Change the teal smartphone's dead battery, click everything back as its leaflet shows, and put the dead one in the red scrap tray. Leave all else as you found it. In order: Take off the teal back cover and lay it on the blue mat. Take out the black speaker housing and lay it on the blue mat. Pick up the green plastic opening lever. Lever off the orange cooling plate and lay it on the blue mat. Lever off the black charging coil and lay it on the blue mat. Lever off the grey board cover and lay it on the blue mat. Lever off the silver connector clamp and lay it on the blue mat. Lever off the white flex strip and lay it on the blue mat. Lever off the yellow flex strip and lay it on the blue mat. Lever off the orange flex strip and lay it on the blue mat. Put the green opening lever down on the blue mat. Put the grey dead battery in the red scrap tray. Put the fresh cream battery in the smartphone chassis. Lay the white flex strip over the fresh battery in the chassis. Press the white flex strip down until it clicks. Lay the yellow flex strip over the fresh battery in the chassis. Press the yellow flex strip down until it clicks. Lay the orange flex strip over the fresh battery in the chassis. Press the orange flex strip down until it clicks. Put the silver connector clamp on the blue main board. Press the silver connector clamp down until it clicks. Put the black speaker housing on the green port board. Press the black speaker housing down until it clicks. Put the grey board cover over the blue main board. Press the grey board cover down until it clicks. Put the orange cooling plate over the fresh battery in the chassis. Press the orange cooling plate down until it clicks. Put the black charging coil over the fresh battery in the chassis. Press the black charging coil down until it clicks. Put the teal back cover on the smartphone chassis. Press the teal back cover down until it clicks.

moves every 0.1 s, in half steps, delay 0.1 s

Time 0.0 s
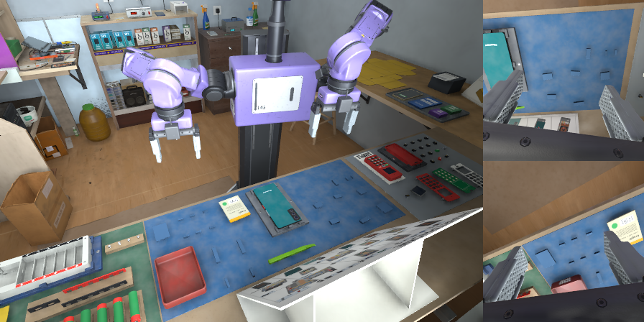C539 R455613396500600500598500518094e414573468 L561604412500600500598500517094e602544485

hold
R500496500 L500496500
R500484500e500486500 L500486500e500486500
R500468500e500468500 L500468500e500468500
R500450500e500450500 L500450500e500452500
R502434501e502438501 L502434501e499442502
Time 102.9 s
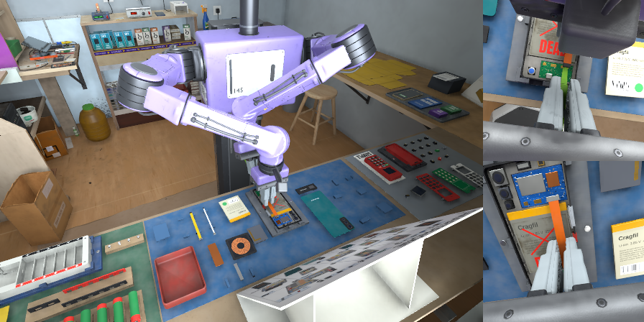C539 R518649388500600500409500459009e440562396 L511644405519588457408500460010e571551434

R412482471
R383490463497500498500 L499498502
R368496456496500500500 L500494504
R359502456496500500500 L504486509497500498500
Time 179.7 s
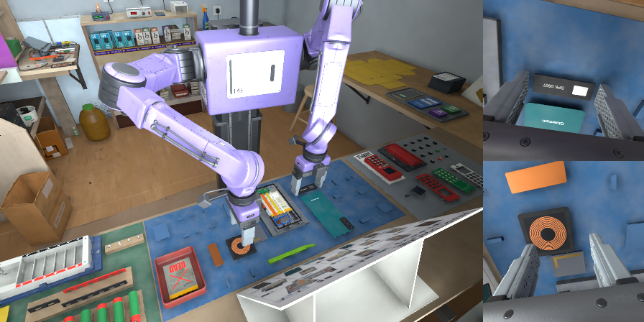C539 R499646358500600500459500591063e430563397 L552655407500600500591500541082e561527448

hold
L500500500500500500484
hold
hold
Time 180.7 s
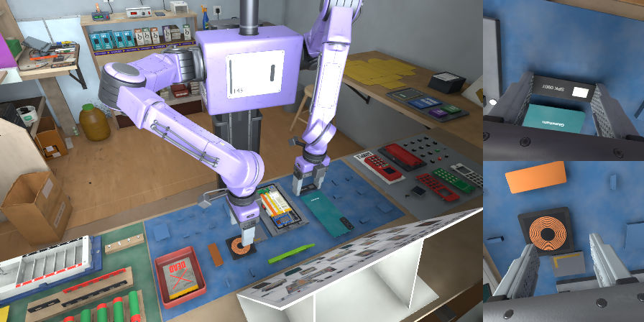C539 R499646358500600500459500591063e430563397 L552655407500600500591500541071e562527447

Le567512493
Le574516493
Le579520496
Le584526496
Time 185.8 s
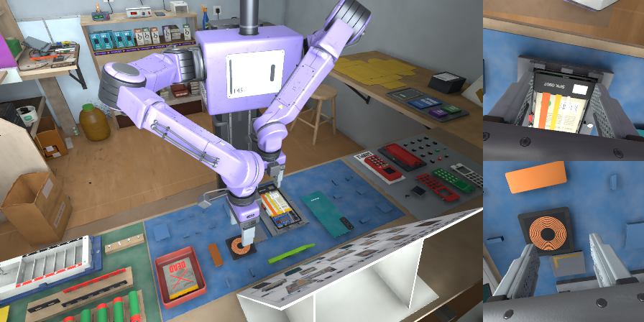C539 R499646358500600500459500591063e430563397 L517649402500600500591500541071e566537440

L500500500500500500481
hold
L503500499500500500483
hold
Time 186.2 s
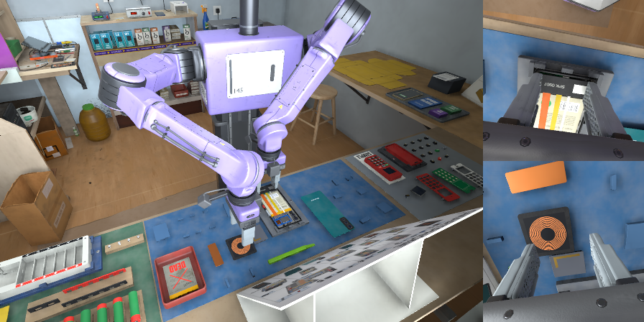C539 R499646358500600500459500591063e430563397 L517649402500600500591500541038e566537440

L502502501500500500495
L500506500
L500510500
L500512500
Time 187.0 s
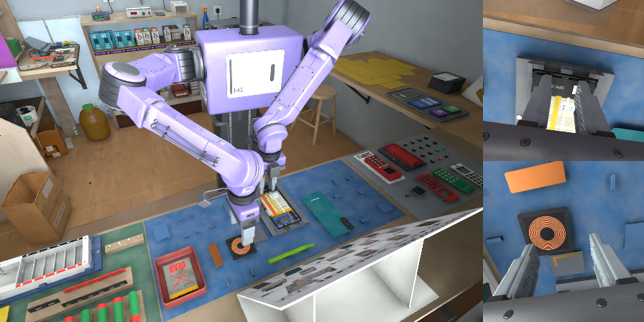C539 R499646359500600499459500591063e430563397 L518650402500600499591500541030e565537440

hold
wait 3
L500516500
L502510501
L504494500
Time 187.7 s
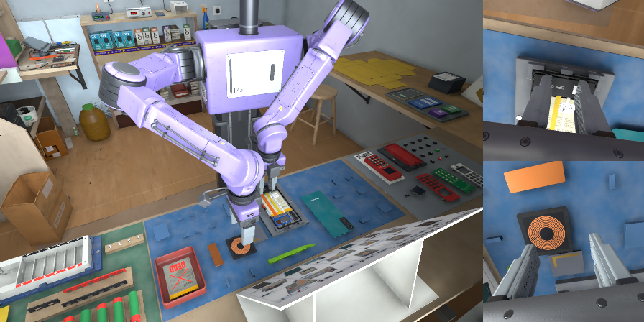C539 R499646359500600499459500591063e430563397 L517650402500600500591500541030e565537440

L509476501500500500508
L532460501e536476517
L558448500500500500511
L593452500
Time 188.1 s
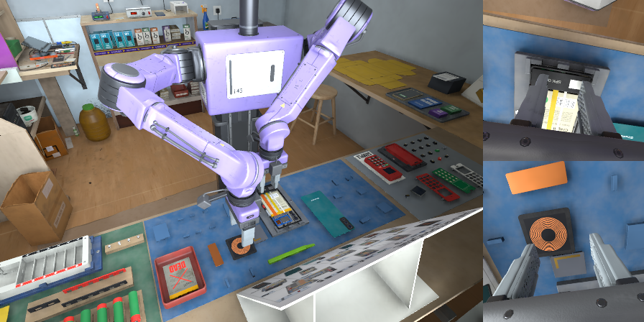C539 R499646358500600500459500591063e430563397 L521646402500600500591500541049e569534442

L619464499500500500512
L638472499e602480540
L645476498501500498512e606486545
R505498503 L649478500
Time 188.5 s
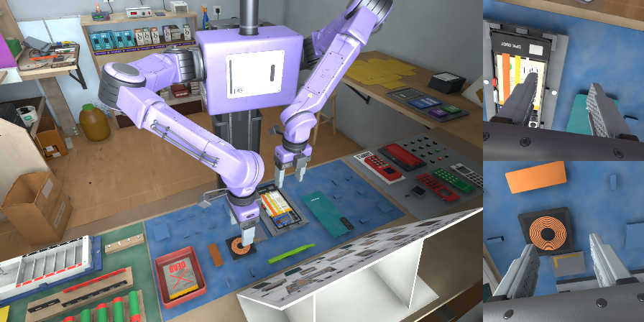C539 R499646358500600500459500591063e430563397 L538641402500600499591500541073e580531446

R515496506 L649478500501500498511
R535496516 L646480501
R554498523 L637480500500500500504e587506557
R561502527 L614484500
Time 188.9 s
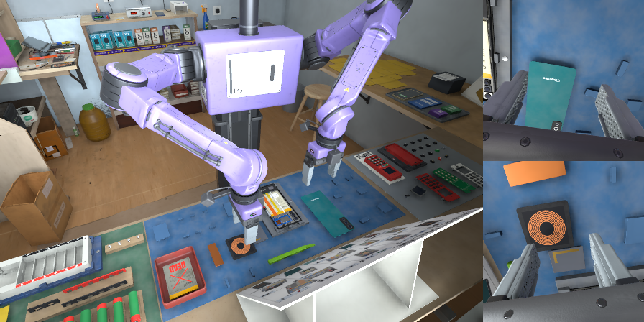C539 R501646360500600500459500591063e431563397 L560638402500600500591500541088e595529454

R555504526 L586488500
R536502517 L551494500
L523496500501500498500
R505500503
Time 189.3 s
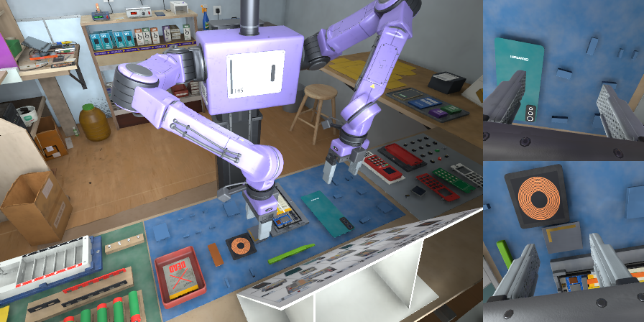C539 R510646363499600500459500591063e438563396 L574636402500600500591500541088e605531461

hold
hold
hold
hold
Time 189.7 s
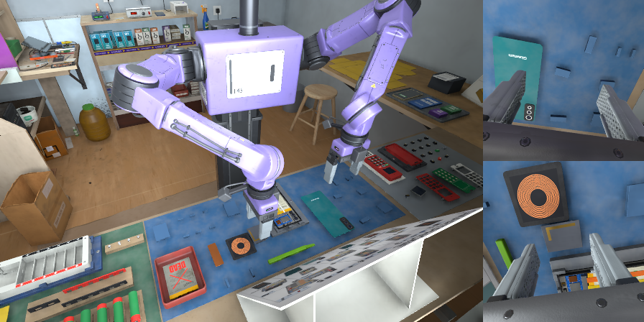C539 R510646363500600500459500591063e438563396 L574636402500600500591500540088e605530461

R493500491 L500500500
R484500479500502500500
R472500460
R463500445500504500500
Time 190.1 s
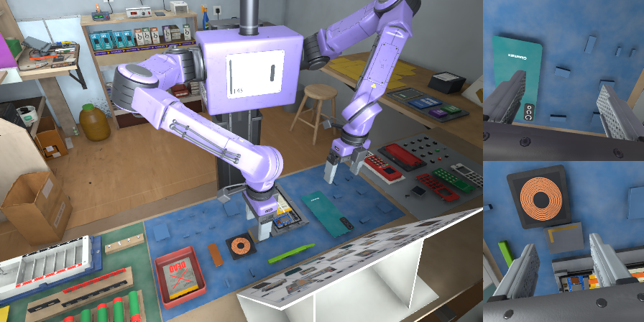C539 R508646361500600500459500591063e437563396 L574636402500600500591500540088e605530461

R463500445500504500500
R468500453
R480500472
R489500484500502500500
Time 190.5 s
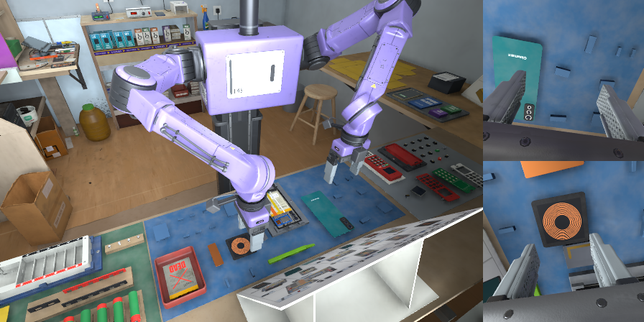C539 R503646354500600500461500592063e436564396 L574636401500600500591500540088e605530461

hold
hold
R500500500
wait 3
R502500501
hold
R502500501
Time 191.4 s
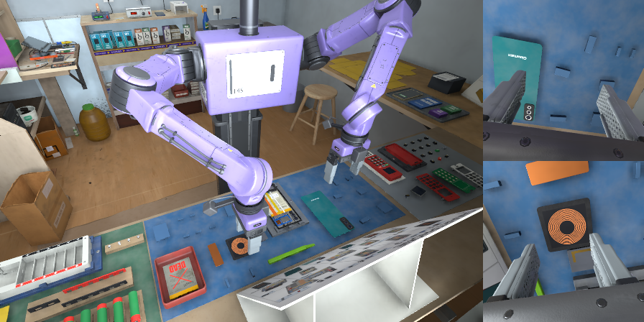C539 R503646353500600500462500592063e436564396 L574636402500600500591500540088e605530461

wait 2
R500506500
R498516499
R497528501
R496538500
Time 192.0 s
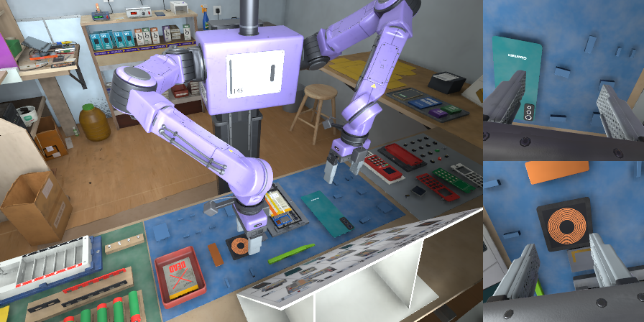C539 R503648353500600500462500592063e436565395 L574636402500600500591500540088e605530461

R497538501
R498532499
R498522499
R498514499
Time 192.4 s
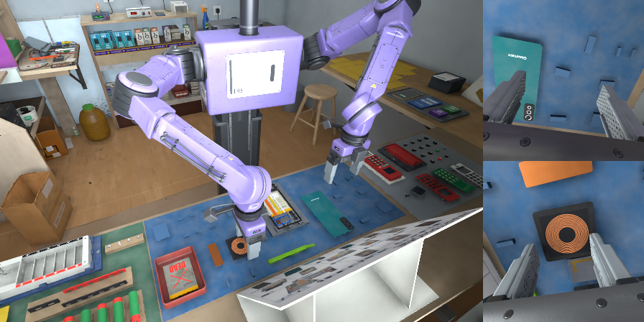C539 R502653353500600500462500592063e437568395 L574636401500600500591500540088e605530461

hold
R500508500
hold
R500506500500500500484
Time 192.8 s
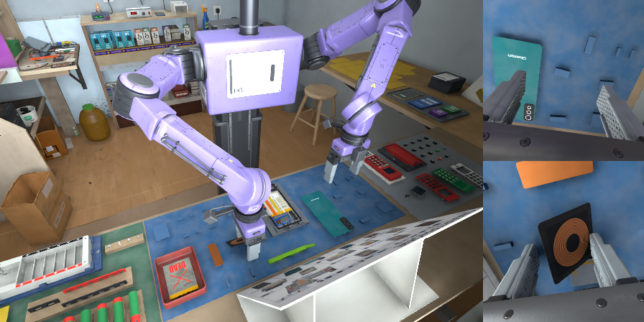C539 R502654353500600500462500592063e437568395 L574636402500600500591500540088e605530461

hold
hold
R505506487 L502502497
hold
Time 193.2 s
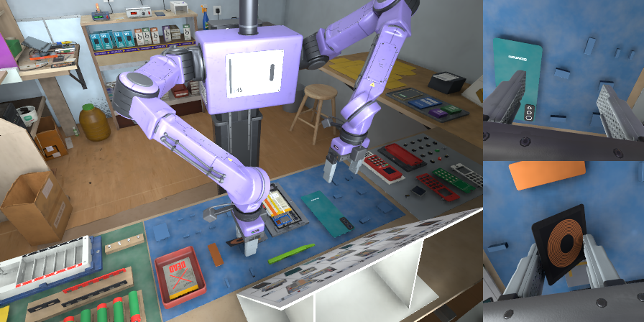C539 R502654354499600501462498593048e437568395 L574635402500600500591500540088e605530461

R504506489497498498500
hold
hold
hold
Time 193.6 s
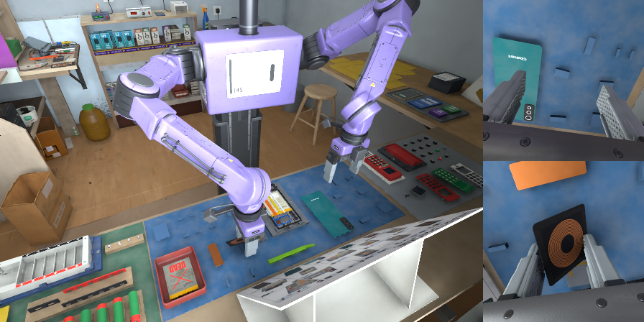C539 R502654354499600502462498592048e437568395 L574635402500600500591500540088e605530461

hold
R505506491
R501504494
R502502497
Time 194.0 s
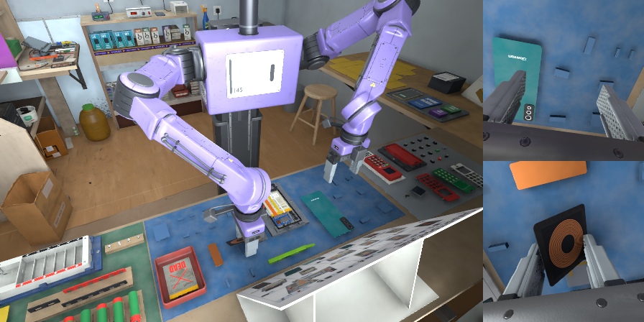C539 R502654354499600502462498592048e437568395 L574635402500600500591500540088e605530461

L500502496
R501500498497500498503
hold
R501500498498500499507
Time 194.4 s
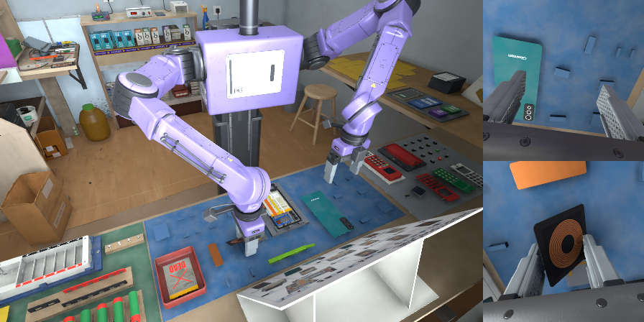C539 R502653354499600501461499592049e436568395 L574635402500600500591500540088e605530461

R501500498
R501500498498500499507
hold
R501500498500500500503
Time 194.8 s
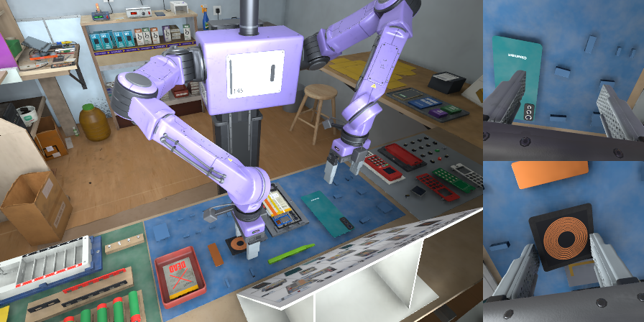C539 R502653354500600500461500592063e436568395 L574636402500600500591500541088e605530461

hold
hold
hold
hold
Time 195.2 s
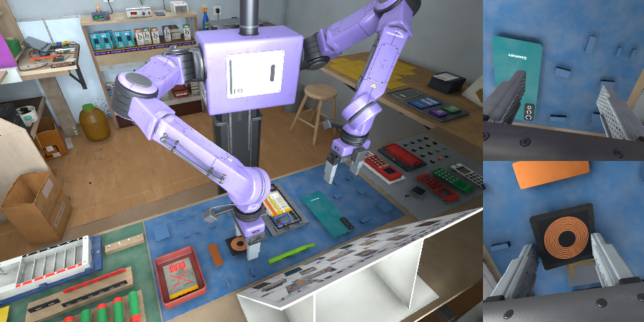C539 R502654354499600500461500592066e436568395 L574636401500600500591500540088e605530461

R500498500
hold
R500496500
hold
